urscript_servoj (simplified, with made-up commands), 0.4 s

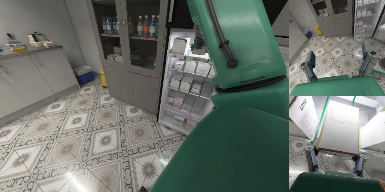R joints 142 7 -70 100 60 -16 153, 338 -833 322, 18 -74 -64, -97 -24 1, 80. L joints 127 98 66 121 -38 -48 127, 424 366 296, 46 -83 -31, -88 -48 -2, 116. Torso joints 240. Base. Head -46 37. Camera 102 -61 478, 55 -57 -60, -72 -70 0
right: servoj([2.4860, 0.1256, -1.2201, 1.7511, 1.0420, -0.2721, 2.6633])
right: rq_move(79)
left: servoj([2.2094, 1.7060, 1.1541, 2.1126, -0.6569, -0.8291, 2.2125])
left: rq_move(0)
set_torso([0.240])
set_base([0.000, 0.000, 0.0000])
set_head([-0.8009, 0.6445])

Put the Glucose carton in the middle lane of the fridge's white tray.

right: servoj([2.3863, 0.2856, -1.2298, 1.5266, 1.0429, -0.3170, 2.7009])
right: rq_move(98)
left: servoj([2.2097, 1.7078, 1.1543, 2.1125, -0.6562, -0.8311, 2.2113])
